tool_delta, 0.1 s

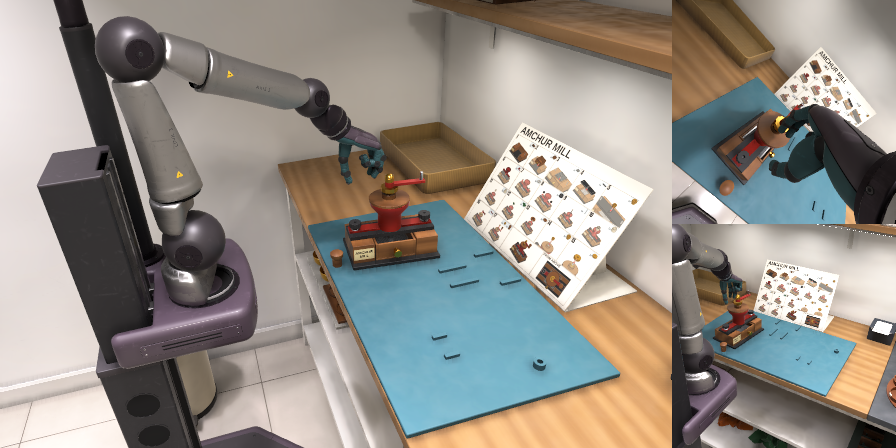R 30 506 1067, 2 100 0, 87 -2 48, 46, tips 15 16 124, 24 77 125, 6 77 125, -10 40 66, -22 39 60. Base. Camera 748, -3 51 86, 100 5 0

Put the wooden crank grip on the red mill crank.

R503480508501499542499t500500500i500500500m500500500r500500500l500500500 B500500500
